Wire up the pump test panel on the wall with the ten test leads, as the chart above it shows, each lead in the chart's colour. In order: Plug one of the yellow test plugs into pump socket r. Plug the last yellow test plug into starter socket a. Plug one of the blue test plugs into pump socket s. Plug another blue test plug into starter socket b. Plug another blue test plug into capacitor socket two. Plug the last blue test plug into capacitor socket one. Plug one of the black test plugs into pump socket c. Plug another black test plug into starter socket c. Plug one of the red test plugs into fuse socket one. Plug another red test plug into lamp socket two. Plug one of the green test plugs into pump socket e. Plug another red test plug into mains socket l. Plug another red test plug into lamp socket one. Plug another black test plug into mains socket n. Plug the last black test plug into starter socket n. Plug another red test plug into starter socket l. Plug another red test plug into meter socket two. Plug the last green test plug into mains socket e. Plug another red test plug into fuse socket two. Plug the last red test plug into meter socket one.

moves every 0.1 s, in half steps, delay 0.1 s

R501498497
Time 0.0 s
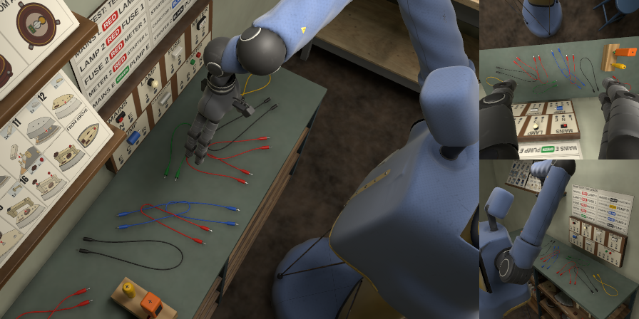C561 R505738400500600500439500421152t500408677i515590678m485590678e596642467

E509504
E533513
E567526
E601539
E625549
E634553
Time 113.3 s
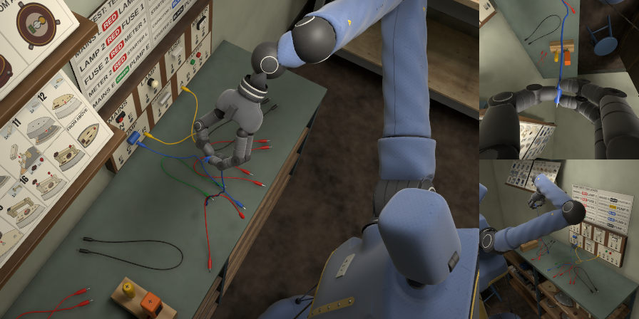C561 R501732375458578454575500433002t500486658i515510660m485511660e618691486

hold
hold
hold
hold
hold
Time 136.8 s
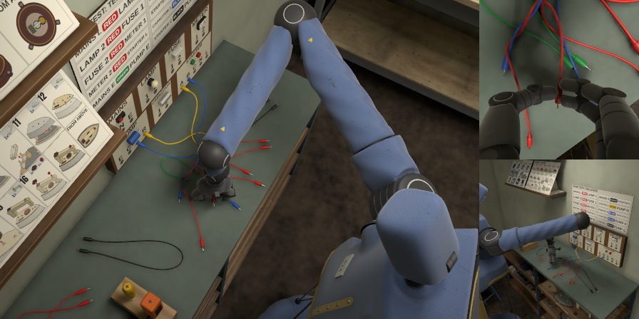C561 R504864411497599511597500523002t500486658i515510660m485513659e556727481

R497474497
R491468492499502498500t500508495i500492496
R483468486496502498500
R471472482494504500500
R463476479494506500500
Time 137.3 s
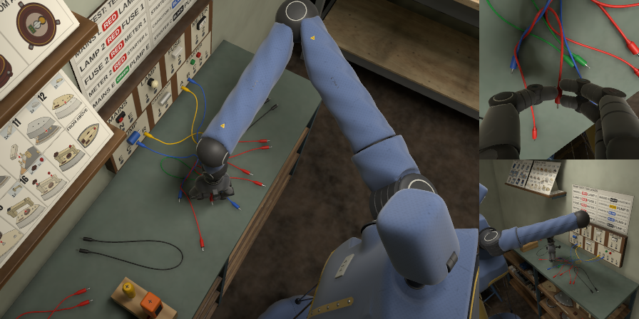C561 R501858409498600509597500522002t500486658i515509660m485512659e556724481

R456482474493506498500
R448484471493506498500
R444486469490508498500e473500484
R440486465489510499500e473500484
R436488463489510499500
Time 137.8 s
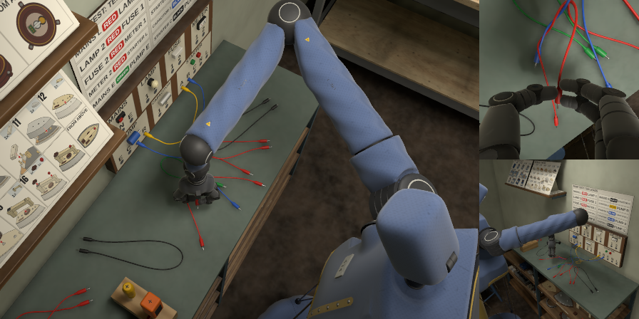C561 R488854402501600502599499516002t500486658i515509660m485512659e549722476

R432488461489510499500
R428490457490512501500
R425490454490514501500
R428492451491516502500
R431492451493516501500e457510469
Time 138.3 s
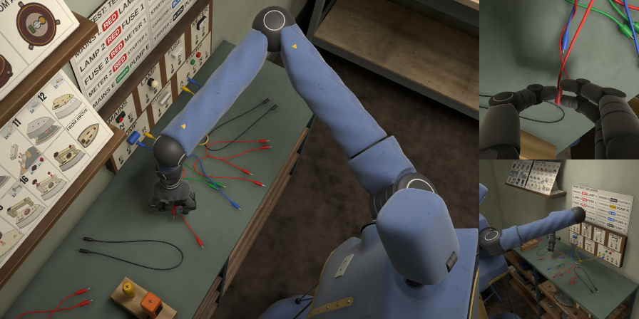C561 R469852391501600492600499504002t500486658i515509660m485512659e537726469

R438494453496516501500
R444496454497514503500
R449498457497514503500
R453498461497514503500
R457496463497512503500
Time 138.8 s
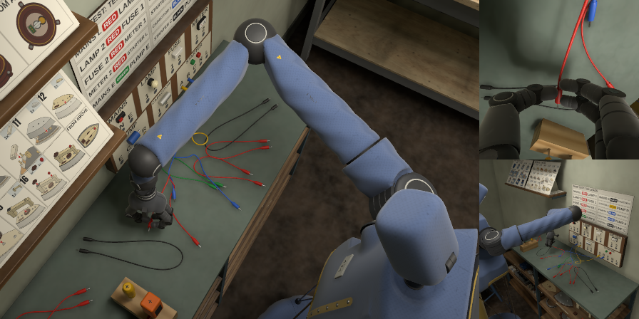C561 R453851380500599489600499490002t500486658i515509660m485512659e526728460

R461496465497510503500
R465498469498510501500
R469498474498510501500e475504474
R473498475498508501500e479504479
R480496480498506501500
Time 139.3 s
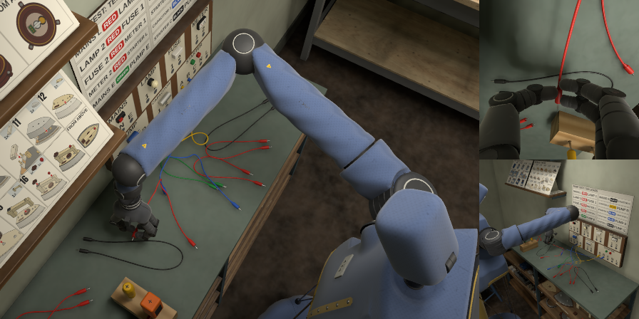C561 R443851372498599487598500481002t500486658i515509660m485512659e520729453

R484498485498504501500
R487498488
R493498492501502502500
hold
hold
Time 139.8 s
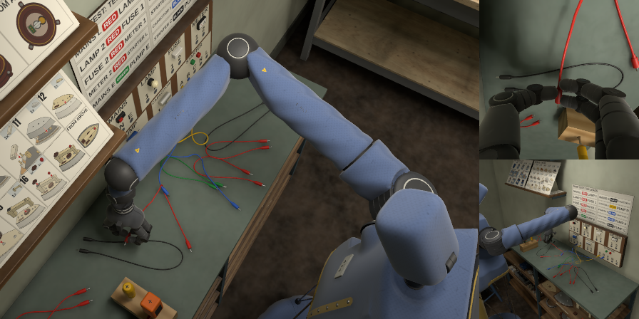C561 R440851369497599487598500478002t500486658i515509660m485512659e518730451

hold
hold
hold
hold
hold
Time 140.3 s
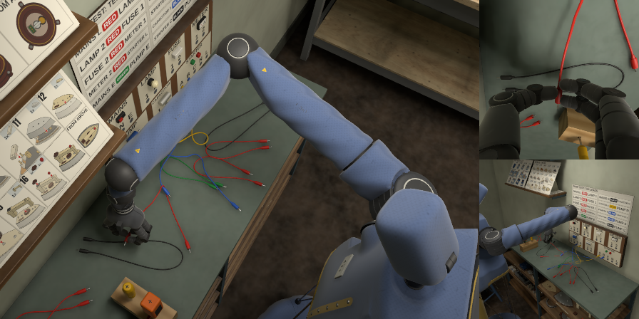C561 R440851369497599487598500478002t500486658i515509660m485512659e518730451

hold
hold
hold
hold
R510492496
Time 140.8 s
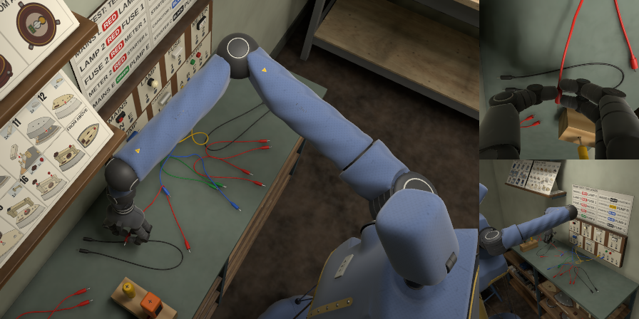C561 R440851369497599487598500478002t500486658i515509660m485512659e518730451

R523484496498498501500
R531478496498496504500
R537476497498496504500
R543476494500496503500
R549472495500494503500
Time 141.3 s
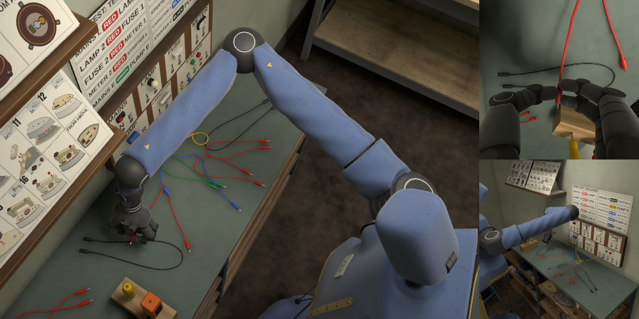C561 R447847369494599485598503480002t500486658i515509660m485512659e523728457

R554468492498492504500
R561464494497492505500e544482536
R567460495497492505500e548478537
R573458495497492505500
R578456498497490505500
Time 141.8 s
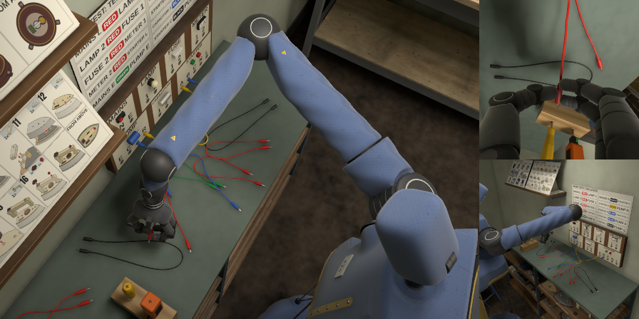C561 R462838368490598483599508487002t500486658i515509660m485512659e535722466

R583458504495486504500
R583460507494484502500
R579464511493484501500e573492545
R571470512494486500500
R567474513494486500500
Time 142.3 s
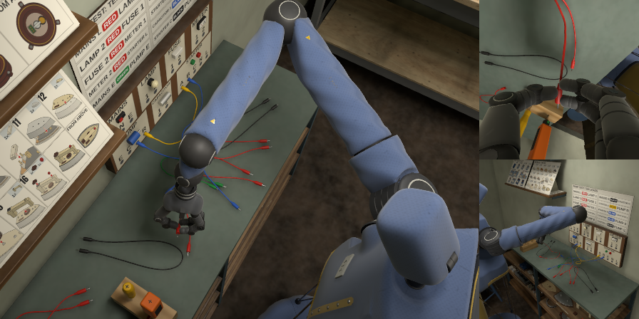C561 R484828370488597478599512499002t500486658i515509660m485512659e553719478

R560478514493486498500
R554480516495486497500
R546482513496488498500
R540484510497490497500
R533486508497492497500e540502518
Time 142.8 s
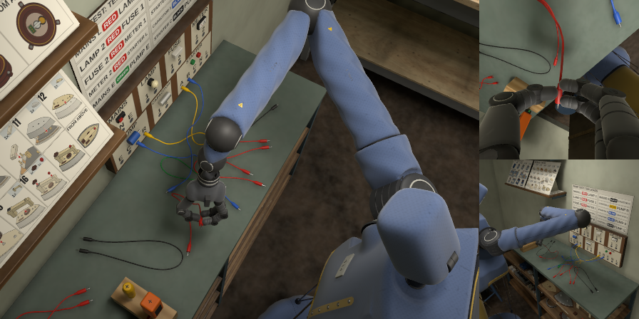C561 R498823374491596472599512509002t500486658i515509660m485512659e568720485

R529488506497494497500e537498515
R522492504499494498500
R518494503499496498500
hold
hold
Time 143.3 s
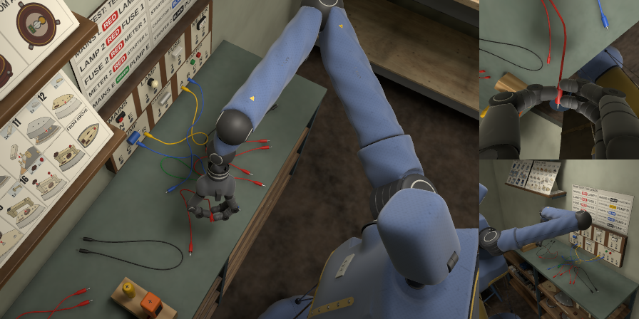C561 R504821376494595470598511514002t500486658i515509660m485512659e574720488

hold
R499508490503502500500
R498518483504506499500
R496528477507508499500
R495534473509510498500
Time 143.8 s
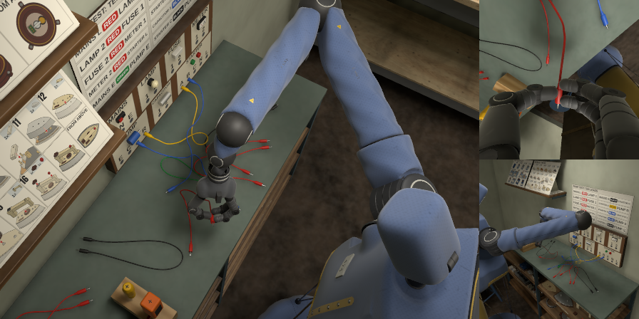C561 R504824375494596472599510511002t500486658i515509660m485512659e568720485

R494540468509510498500
R493544464510512496500
R491552460513516497500e417506456
R490558455513516497500e409508447
R489564451514518495500
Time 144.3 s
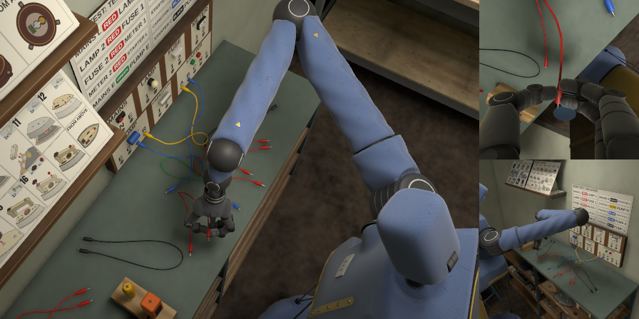C561 R501837366494598482600506501002t500486658i515509660m485512659e546722474

R491566450516518494500
R489566451516518494500
R489564454514516495500
R493558461510514496500e430534439
R495554467507512496500e444530445
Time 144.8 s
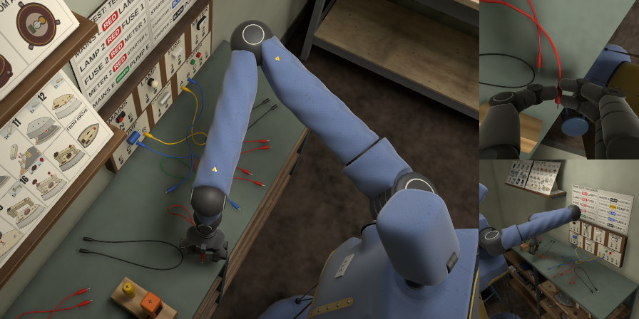C561 R498855355498600495599501486002t500486658i515509660m485512659e521729454

R496548477507508496500e457532460
R497542481506506498500e469534474
R498536489e483532486
R499530493e491526492
R500522494
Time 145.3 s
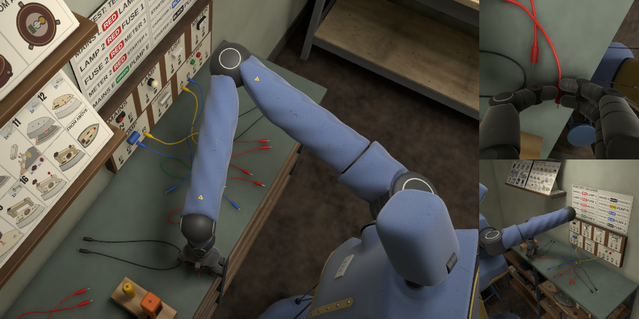C561 R497867350500600500598500480002t500486658i515509660m485512659e513737446

R502516496
R502508499
hold
R500498497
hold
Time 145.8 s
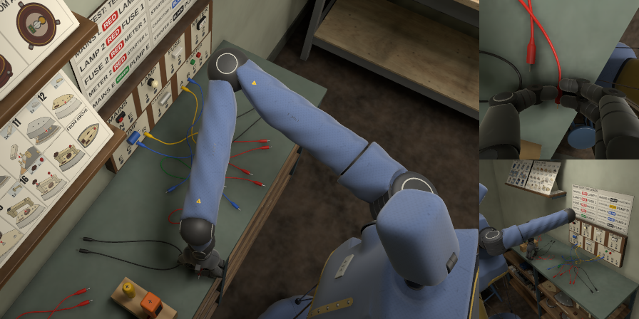C561 R497870350500600500598500480002t500486658i515509660m485512659e512739446

Rt500509495
Rt500505497i500497497m500497498
Rt500496500i500506499m500504500
Rt500491502i500512500m500509501
Rt500490502i500512500m500509501
Rt500493501
Rt500497499i500503500
